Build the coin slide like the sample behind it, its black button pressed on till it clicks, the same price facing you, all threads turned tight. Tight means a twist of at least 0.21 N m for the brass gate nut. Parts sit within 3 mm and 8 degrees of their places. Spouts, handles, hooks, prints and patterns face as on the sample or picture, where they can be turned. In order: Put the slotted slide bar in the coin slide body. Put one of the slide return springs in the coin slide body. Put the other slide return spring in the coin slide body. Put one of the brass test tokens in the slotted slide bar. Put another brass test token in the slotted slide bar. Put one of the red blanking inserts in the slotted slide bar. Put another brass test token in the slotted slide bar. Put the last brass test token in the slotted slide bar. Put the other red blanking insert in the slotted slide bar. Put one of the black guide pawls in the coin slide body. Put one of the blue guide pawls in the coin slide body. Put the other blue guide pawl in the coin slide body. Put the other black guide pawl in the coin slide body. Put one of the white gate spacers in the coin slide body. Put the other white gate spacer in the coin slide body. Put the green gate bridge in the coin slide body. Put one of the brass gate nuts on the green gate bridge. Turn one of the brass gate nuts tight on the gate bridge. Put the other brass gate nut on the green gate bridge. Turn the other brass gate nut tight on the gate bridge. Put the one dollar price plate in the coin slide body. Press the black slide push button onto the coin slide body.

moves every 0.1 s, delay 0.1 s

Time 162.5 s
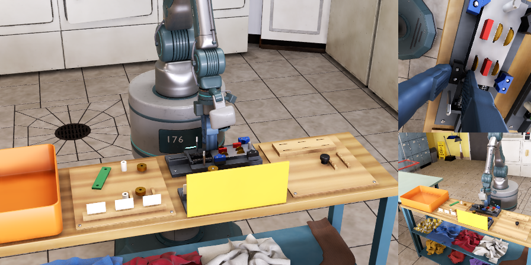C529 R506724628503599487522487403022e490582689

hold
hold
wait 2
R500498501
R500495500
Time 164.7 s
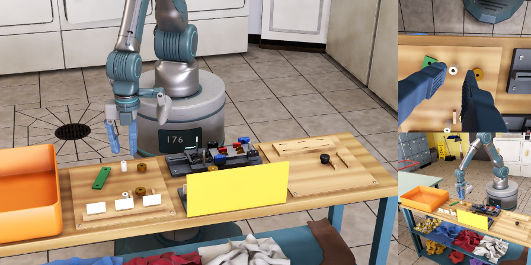C529 R449717611501600501600499497029e468587678

hold
R499500500
hold
R501499501
hold
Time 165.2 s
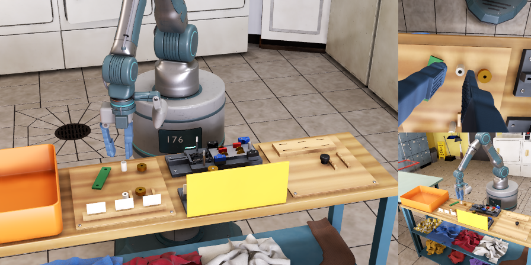C529 R447718610501600501600500497029e466589676

hold
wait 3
R502499501
hold
hold
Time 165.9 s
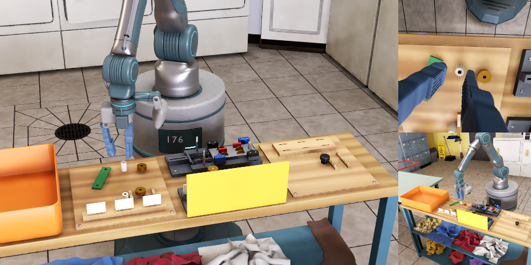C529 R447719611500600501600500497029e466589676

hold
R500507501500500500494
R500516501
R501519501
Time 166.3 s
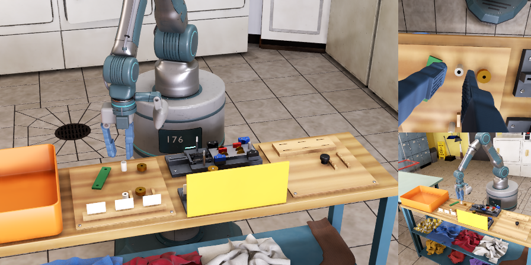C529 R447720611500600501600500497029e466589675

R501515501
R500511501
R500507501
R500504501
